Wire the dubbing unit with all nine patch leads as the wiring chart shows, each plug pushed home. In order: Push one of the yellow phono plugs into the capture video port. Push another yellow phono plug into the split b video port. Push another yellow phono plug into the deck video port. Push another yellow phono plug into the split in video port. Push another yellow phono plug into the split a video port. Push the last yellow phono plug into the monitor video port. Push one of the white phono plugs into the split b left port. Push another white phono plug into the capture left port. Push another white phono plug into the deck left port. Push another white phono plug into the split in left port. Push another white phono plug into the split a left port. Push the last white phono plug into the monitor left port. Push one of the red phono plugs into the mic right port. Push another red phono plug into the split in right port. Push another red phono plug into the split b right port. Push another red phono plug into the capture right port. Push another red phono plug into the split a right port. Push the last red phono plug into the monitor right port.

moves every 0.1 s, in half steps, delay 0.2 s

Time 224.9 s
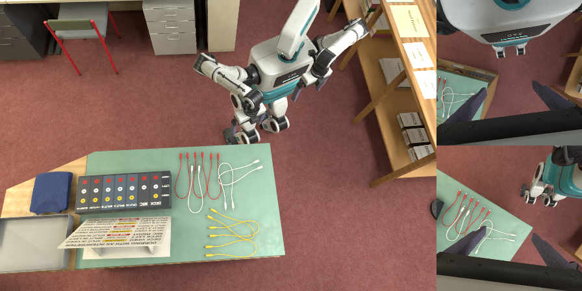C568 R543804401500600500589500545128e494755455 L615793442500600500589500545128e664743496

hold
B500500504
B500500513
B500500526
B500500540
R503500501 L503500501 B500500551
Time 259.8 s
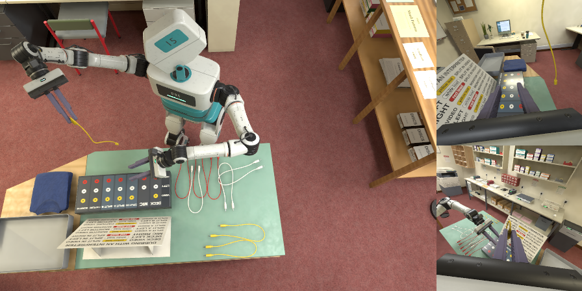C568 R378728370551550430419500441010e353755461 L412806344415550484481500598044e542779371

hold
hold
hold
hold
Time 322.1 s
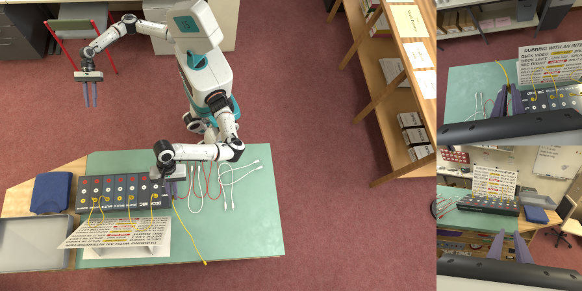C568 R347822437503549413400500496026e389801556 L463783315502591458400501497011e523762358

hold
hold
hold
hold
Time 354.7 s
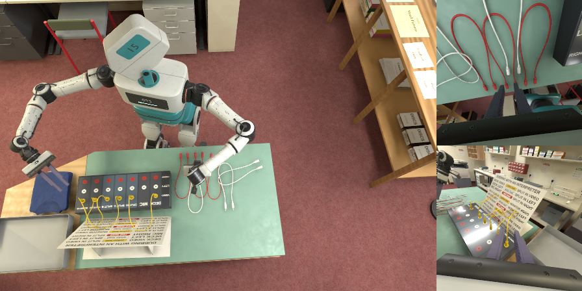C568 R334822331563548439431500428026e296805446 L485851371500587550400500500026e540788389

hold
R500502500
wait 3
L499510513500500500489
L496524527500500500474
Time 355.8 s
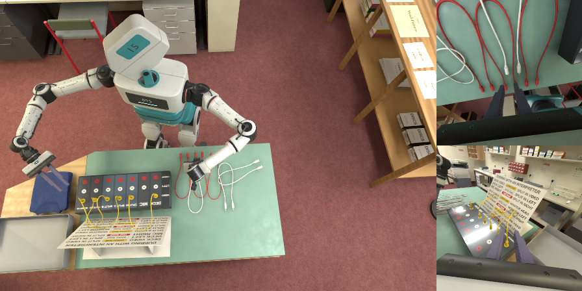C568 R334823331563548439431500428026e296805446 L485862381501586550400501500026e543791391

L499536510
L499520503
L500508500499500503517
hold
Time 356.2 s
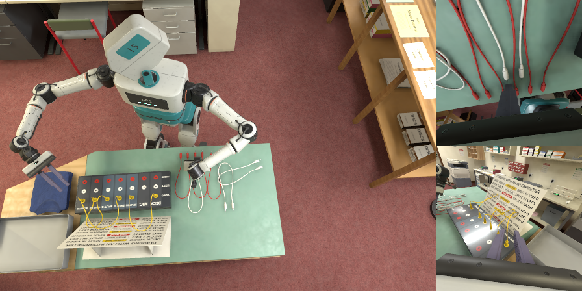C568 R334823331563548439431500428026e296805446 L484869383500586550400500500000e544794392

L500498500500500500500
hold
L500500500
hold
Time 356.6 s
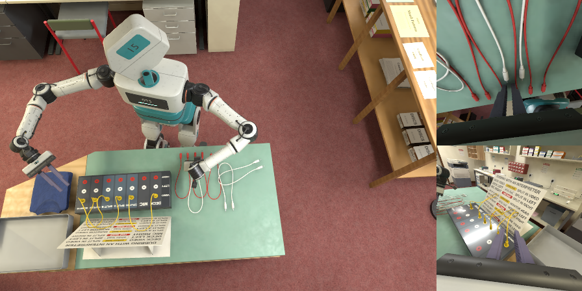C568 R334823331563548439431500428026e296805446 L484869383500586550400500500017e544795392

L500500493
L500500486e494490494
L500500478
L503500472
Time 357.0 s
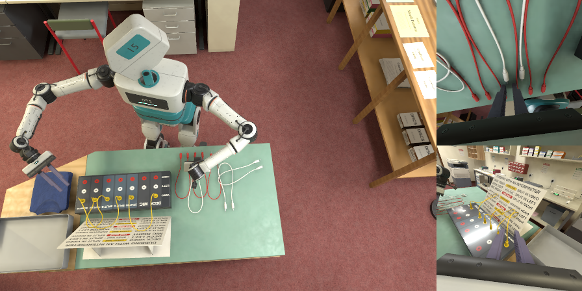C568 R334823331563548439431500428026e296805446 L485869381500586550400500500017e543794391

L503500469
L502500470
L500502471
L501502473
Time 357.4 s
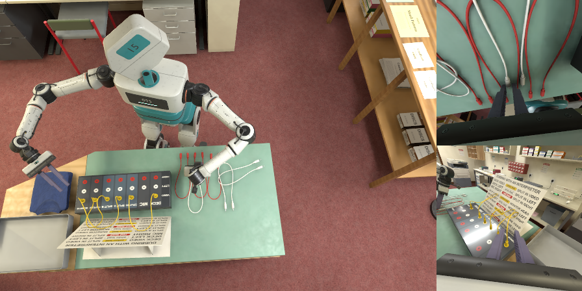C568 R334823331563548439431500428026e296805446 L485869374500586551400500500017e540793388

L501502480
L501502490
L499502496
hold
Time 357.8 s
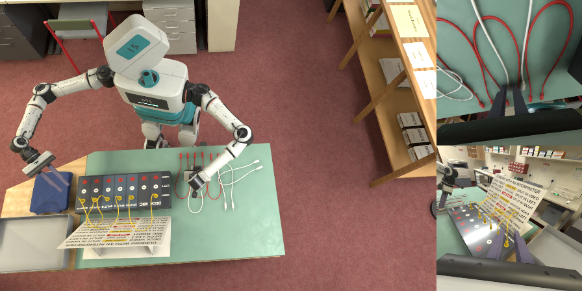C568 R334822331563548439431500428026e296805446 L485869371500586551400500500017e538794386

L501502497497500499483
hold
L501502497500500500500
hold
hold
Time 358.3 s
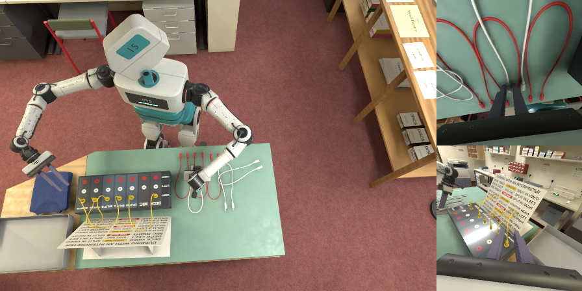C568 R334822331563548439431500428026e296805446 L485869370500586550400500500016e538794386

hold
hold
hold
L498492501
L498480501
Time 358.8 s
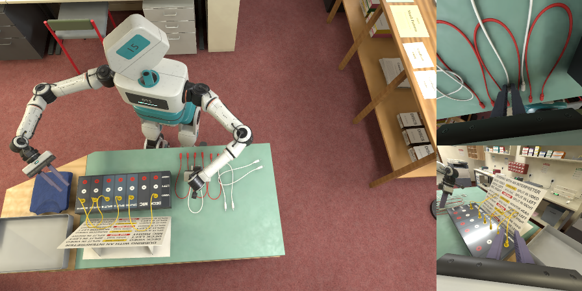C568 R334823331563548439431500428026e296805446 L485869370500586551400500500010e538794386

L500464500498502501500
L502454499496504501500
L502446499493504500500
L499440498490506499500
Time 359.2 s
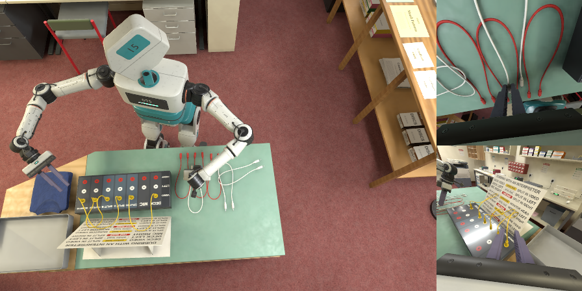C568 R334823331563548439431500428026e296805446 L485861370501588548400500502010e539791388

L498438497486510500500
L499436496486510500500
L499432496484510501500e506466516
L498428494482512502500e507466517
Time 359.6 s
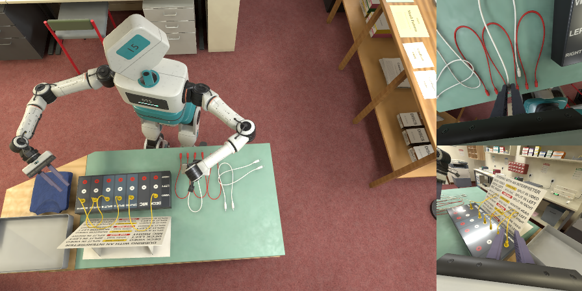C568 R334823331563548439431500428026e296805446 L485848369503592539400500508010e541786390

R500500500 L498422494481514503500
L499418491478514503500
L499416491474516505500
L497416492471518507500
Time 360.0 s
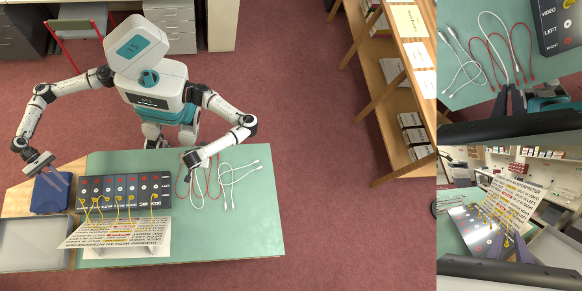C568 R334823331563548439431500428026e296805446 L485829367504598521402500519010e543779394

L494416492471520507500
L495414489471520507500
L493412490471518510500e507474524
L494412492470518513500
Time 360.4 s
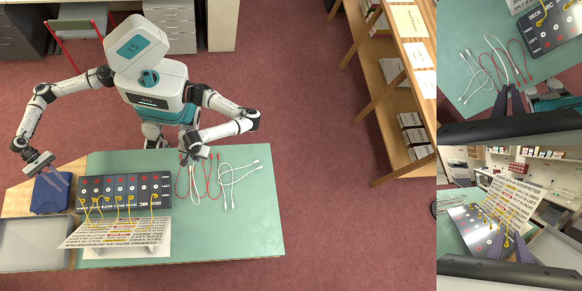C568 R334823331563548439431500428026e296805446 L484809365499600497406500534010e544774399

L492410491472520512500
L486408490473520513500
L479406490474520515500
L476404492476522514500
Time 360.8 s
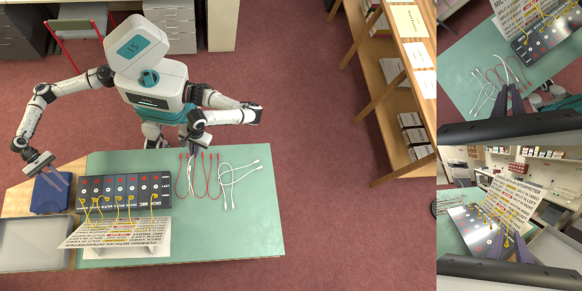C568 R334823331563548439431500428026e296805446 L481789363487596476412500548010e545770403

L473402492476522514500e489470509
L472402490477520515500e489472509
R500500500 L470402491478520517500e486474504
L466404492479522519500e484476501
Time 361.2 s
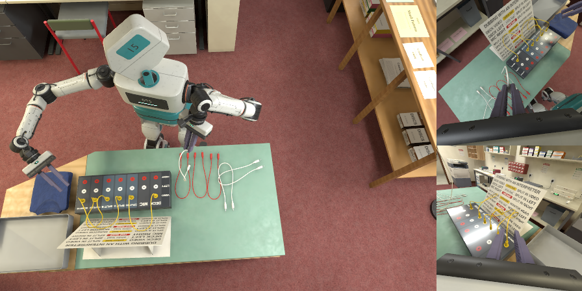C568 R334822331563548439431500428026e296805446 L475767362471588463421500562010e542763405

L457414493481522518500e480478499
L445426493482522517500
L434440491485522517500
R501500502500498500503 L427452491487524516500
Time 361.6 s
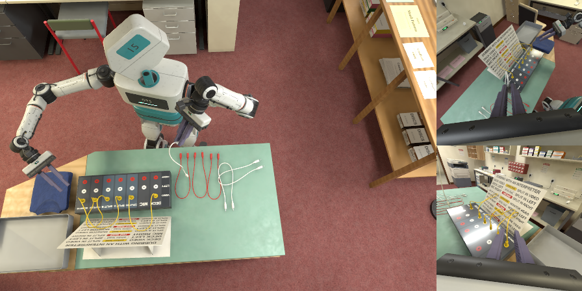C568 R334823331563548439431500428026e296805446 L466750360455579459432500573010e537758404

R511500509500494500500 L422458491487524516500
R524498522500490500507 L420458491489524517500
R539496541501482502500 L418460492491524516500
R554496556501474502506e496494515 L413462493491524516500
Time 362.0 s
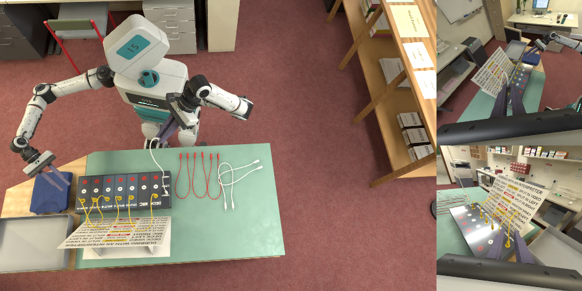C568 R337822333566548442434500425033e296805446 L449740358439569462447500585010e530755399

R564494563500472500500e496496515 L408468491491522516500
R567494568500470500504e496498512 L404474492493522514500
R566496571501468502500e497496507 L409480493496520512500
R566496571502468499500 L418484492498518511500
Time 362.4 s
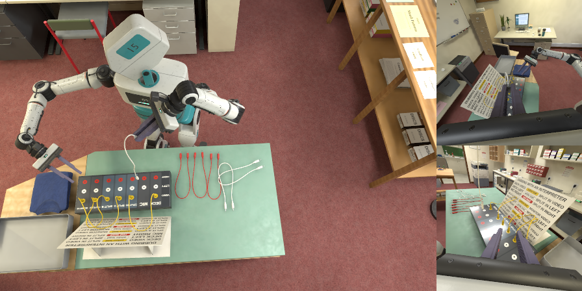C568 R350821347576549457450500413043e295804450 L429732357426560470463500593010e520752393

R568498570502468499500 L431488493497516509500
R567500568501468502500 L442492495497512509500
R565498570500468500500 L449494495498510508500
R562498569500468500500 L451494494499510506500
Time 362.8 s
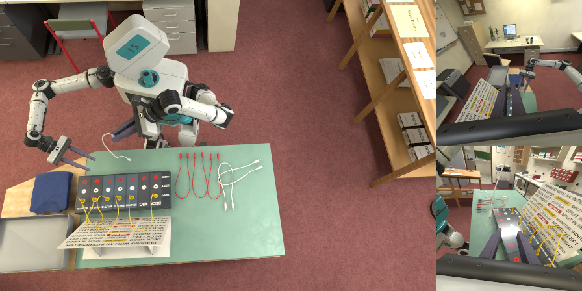C568 R367821365584550479476500403043e294804451 L411729355418554480475499597010e510752389

R555500562500470500500 L450494497499512506500
R546502551500476500500 L455494497497510507500e474498493
R533500536502484499500 L474496498
R522498522502490499500 L493498500
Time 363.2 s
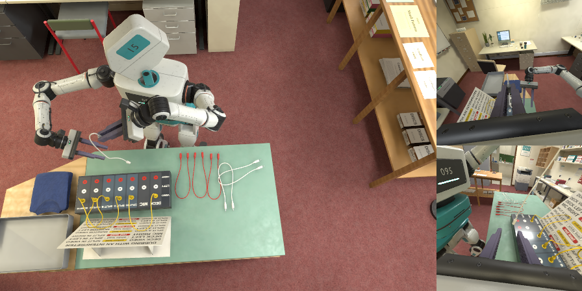C568 R379821377587550496495500400043e295805449 L401728354415550486483500599010e502752387

R509500511 L500500500500500500500
R502500503500498500500
hold
hold
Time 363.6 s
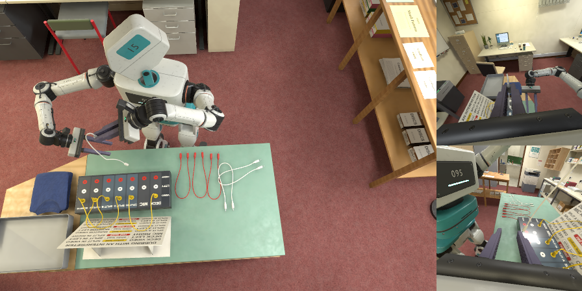C568 R381821379587549499499500400043e295805448 L401728354415550486483500599010e502752387

hold
hold
hold
hold
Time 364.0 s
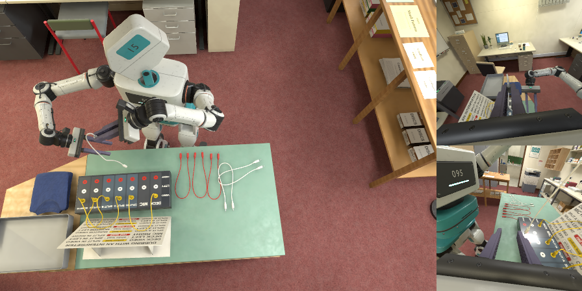C568 R381821379587549499499500400043e295805448 L401728354415550486483500599010e502752387

hold
hold
hold
hold
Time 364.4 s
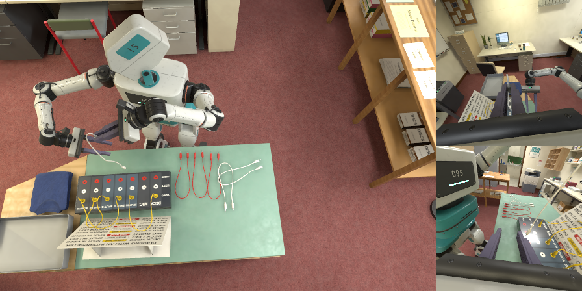C568 R381821379587549499499500400043e295805448 L401728354415550486483500599010e502752387

hold
hold
hold
hold
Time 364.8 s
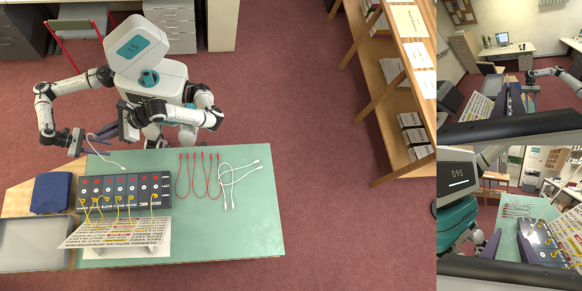C568 R381821379587549499499500400043e295805448 L401728354415550486483500599010e502752387

hold
hold
hold
hold
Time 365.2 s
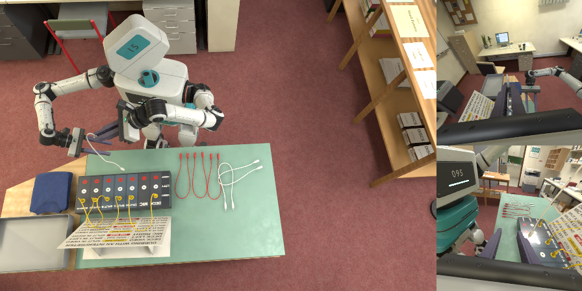C568 R381821379587549499499500400043e295805448 L401728354415550486483500599010e502752387

hold
hold
hold
hold
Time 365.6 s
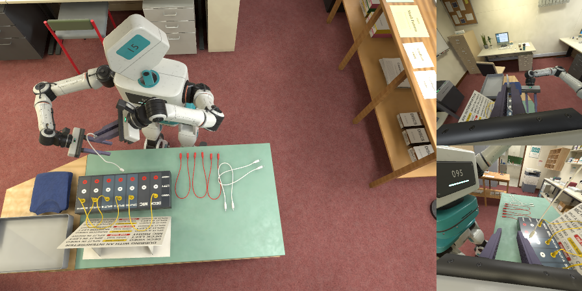C568 R381821379587549499499500400043e295805448 L401728354415550486483500599010e502752387

hold
hold
hold
hold
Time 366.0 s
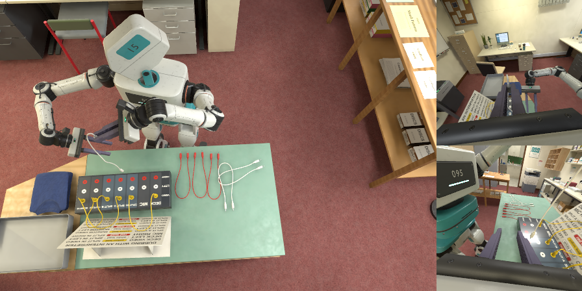C568 R381821379587549499499500400043e295805448 L401728354415550486483500599010e502752387

hold
hold
hold
hold
